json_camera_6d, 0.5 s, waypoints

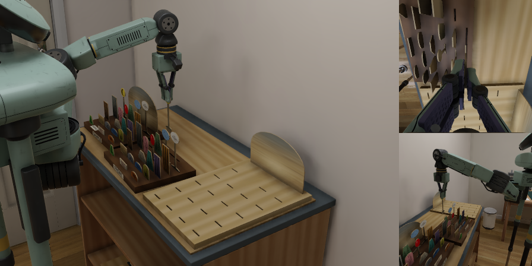R -106 -125 1539, 0 91 42, 86 -22 47, 2. Base. Camera 784, 1 -91 -42
{"arm": {"position": [-0.106, -0.125, 1.539], "rotation": [-0.519, -0.356, 0.778, 0.855, -0.215, 0.472], "gripper": 0.002}, "base": [0.000, 0.000, 0.000]}

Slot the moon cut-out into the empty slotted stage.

{"arm": {"position": [-0.176, -0.134, 1.598], "rotation": [-0.554, -0.355, 0.753, 0.832, -0.230, 0.504], "gripper": 0.000}, "base": [-0.001, 0.000, 0.000]}
